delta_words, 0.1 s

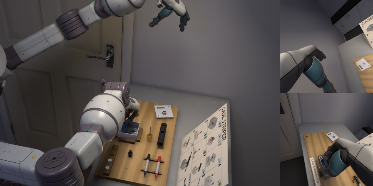R -13 1046 1099, -26 96 4, 81 19 56, 20, tips 21 37 153, 34 78 155, 9 78 155. L 166 680 1332, -21 93 30, -97 -16 -21, 119, tips 21 14 152, 30 -130 154, 6 -130 154. Base. Camera 1157, 4 63 78, 100 -6 0

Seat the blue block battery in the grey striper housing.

R left 3 up 2 tipnear 6 cw 21 tipleft 1t500500500m500500500 L away 1t500500500 B500500500
